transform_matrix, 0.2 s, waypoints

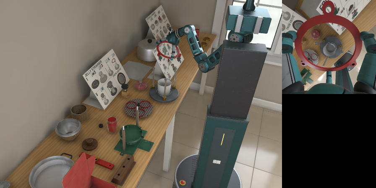R 384 429 1151, 21 29 -93, -3 -95 -31, 148, tips 0 -94 146, 79 46 147, -82 47 145. Base. Camera -1439 242 2144, 77 16 -61, 21 -98 0
matrix: 0.977 -0.033 0.212 0.384 -0.095 -0.952 0.292 0.429 0.192 -0.306 -0.933 1.151; gripper: 0.148; thumb: 0.000 -0.094 0.146; index: 0.079 0.046 0.147; middle: -0.082 0.047 0.145
base: 0.000 0.000 0.000

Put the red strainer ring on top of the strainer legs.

matrix: 0.977 -0.033 0.210 0.386 -0.095 -0.952 0.292 0.429 0.190 -0.306 -0.933 1.151; thumb: 0.000 -0.076 0.152; index: 0.054 0.028 0.155; middle: -0.057 0.029 0.154
base: -0.041 0.000 0.001
